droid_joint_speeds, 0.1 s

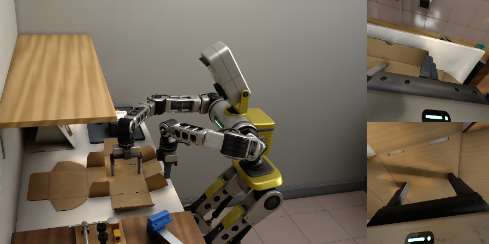R joints 93 2 -89 58 95 -88 -32, 524 36 816, 1 11 -99, -100 3 0, 99. L joints 128 45 -118 113 115 -81 58, 386 183 876, -1 0 -100, 2 100 0, 0. Torso joints 239. Base. Camera 784 1537 1779, -28 -86 -43, -96 28 7

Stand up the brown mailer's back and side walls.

[0.00, 0.00, 0.00, 0.00, 0.00, 0.00, 0.00, 0.09, -0.11, -0.22, 0.10, -0.56, 0.07, -0.16, -0.30, 1.00, 0.000, 0.000, 0.000, 0.00]
